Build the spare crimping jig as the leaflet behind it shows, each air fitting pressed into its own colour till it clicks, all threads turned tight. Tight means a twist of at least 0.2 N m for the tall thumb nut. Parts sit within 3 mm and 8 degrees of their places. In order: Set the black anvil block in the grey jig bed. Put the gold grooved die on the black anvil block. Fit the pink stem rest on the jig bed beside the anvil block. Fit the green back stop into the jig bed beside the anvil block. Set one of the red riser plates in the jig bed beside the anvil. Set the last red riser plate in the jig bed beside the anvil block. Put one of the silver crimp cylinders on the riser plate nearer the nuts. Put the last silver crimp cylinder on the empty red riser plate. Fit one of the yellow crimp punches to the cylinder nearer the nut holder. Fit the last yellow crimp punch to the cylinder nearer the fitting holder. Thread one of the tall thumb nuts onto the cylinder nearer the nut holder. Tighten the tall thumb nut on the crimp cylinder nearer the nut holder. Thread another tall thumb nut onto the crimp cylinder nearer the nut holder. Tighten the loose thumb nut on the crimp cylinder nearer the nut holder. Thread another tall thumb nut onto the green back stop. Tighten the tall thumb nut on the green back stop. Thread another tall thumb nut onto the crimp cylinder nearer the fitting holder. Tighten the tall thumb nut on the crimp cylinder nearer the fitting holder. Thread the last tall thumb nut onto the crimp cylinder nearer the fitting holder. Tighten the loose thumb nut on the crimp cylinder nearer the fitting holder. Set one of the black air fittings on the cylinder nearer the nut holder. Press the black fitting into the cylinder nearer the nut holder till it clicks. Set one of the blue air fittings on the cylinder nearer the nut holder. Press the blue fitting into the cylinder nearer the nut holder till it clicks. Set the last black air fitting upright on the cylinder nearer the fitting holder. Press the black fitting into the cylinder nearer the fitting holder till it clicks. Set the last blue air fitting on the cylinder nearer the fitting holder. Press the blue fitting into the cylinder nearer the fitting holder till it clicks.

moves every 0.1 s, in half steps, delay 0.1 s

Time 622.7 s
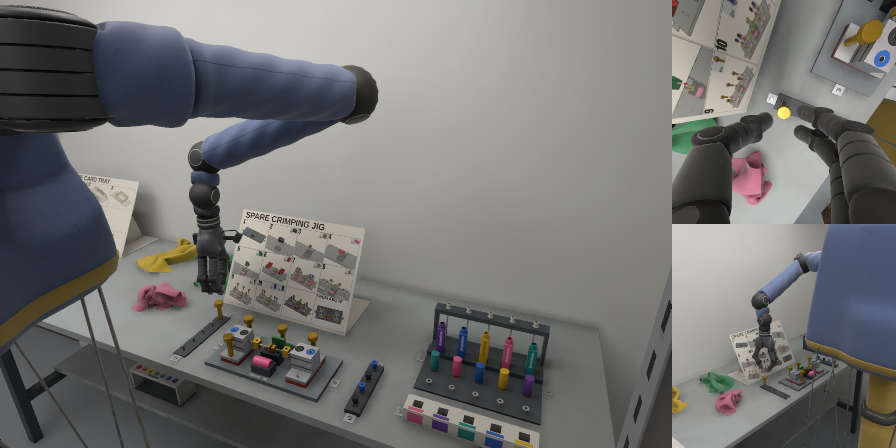C522 R411654518501600499494499400028t500474677i515525679m485525678e504522489

R496532501503478500500
hold
R497500500500500500500
hold
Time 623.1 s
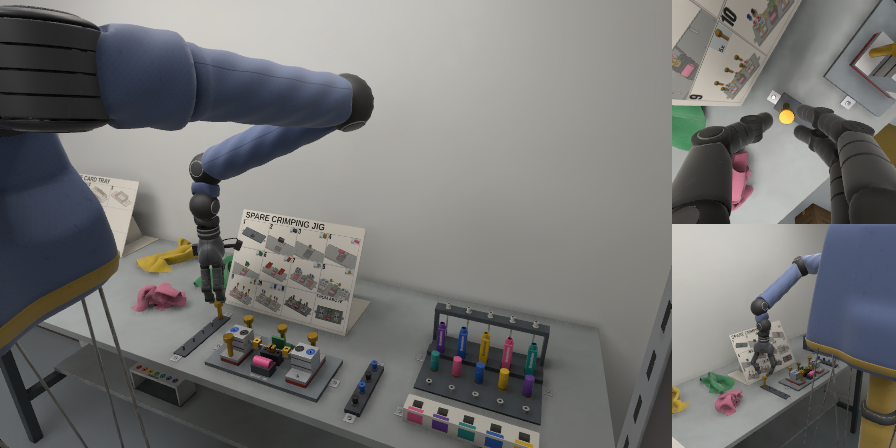C522 R410660518500600500509500400028t500474677i515525679m485525678e502526490

hold
hold
hold
hold
R496510498498500501500
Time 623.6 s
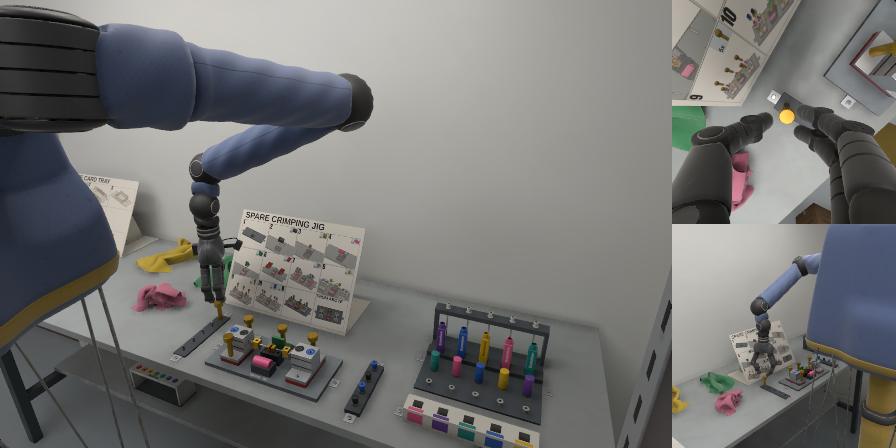C522 R410660519500600500508500400028t500474677i515525679m485525678e502526490

R496522498
R497526500
R497520500
R496510498
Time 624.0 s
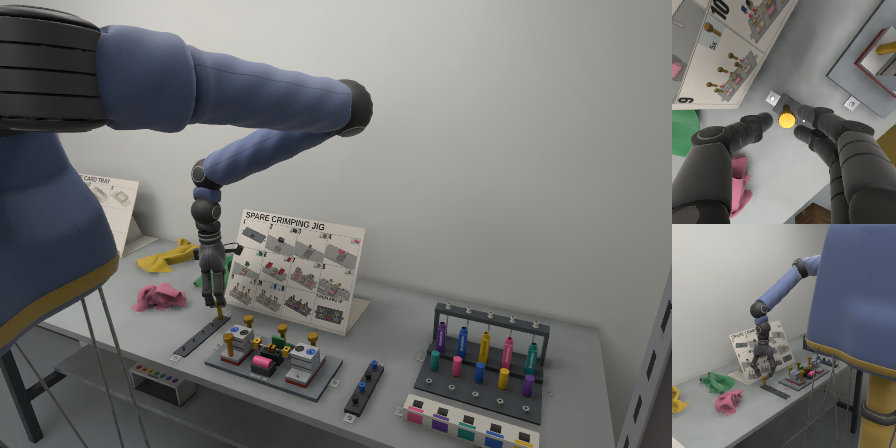C522 R410664519500600499508499400028t500474677i515525679m485525678e501529490

R497502500500500500500
R497498500
hold
Rt500505500i500495500m500496500
Ri500494500m500495500
